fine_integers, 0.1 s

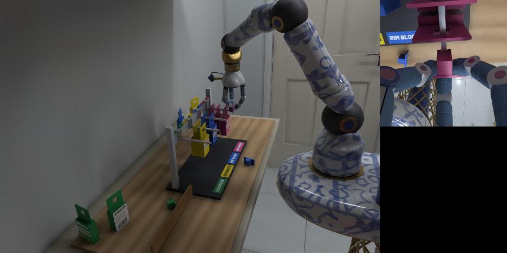R 438 -203 212, -3 -3 -100, -55 -84 4, 8, tips 0 -13 145, 14 8 145, -5 4 145. Base. Camera 147 926 673, 36 -83 -42, -93 -37 -7
43760,-20262,21218,29747,-8890,-301,783,0,-1323,14491,1407,806,14503,-521,354,14533,0,0,0

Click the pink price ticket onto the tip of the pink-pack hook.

43772,-20305,20399,29747,-8887,-299,3650,0,1763,12300,-2458,-1120,10919,2907,-1836,10540,9,8,1
